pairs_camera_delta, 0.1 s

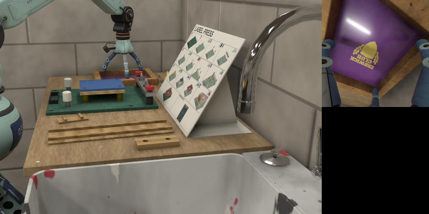R -163 -151 1661, 0 95 30, -22 -30 93, 142, tips 0 -95 139, 83 48 138, -82 47 138. Base. Camera 391, 1 -95 -30

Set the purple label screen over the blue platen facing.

position x=+0 y=+17 z=+5 rotation rx=+0.1 ry=+0.0 rz=+0.0 thumb thumb_x=+0 thumb_y=-1 thumb_z=+0 index index_x=+0 index_y=+0 index_z=+0 middle middle_x=+0 middle_y=+0 middle_z=+0
